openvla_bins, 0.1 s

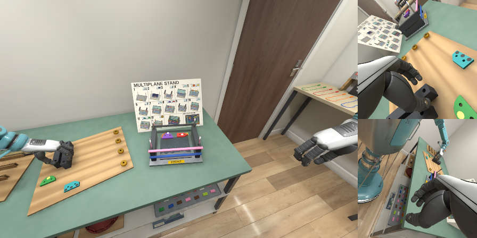R 390 122 364, 0 77 63, -100 -3 3, 26, tips 16 26 125, 24 67 126, 6 68 126. L -528 182 553, 0 77 64, -87 31 -38, 42, tips 15 -18 124, 24 -75 125, 6 -76 126. Base. Head 4 39. Camera 557, 0 -77 -63

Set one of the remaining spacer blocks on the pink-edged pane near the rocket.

128 128 128 128 128 128 70 128 128 128 128 128 128 128 128 128 128 132 131 128 128 128 111 128 128 128 128 128 128 128 128 128 128 128 128 128 128
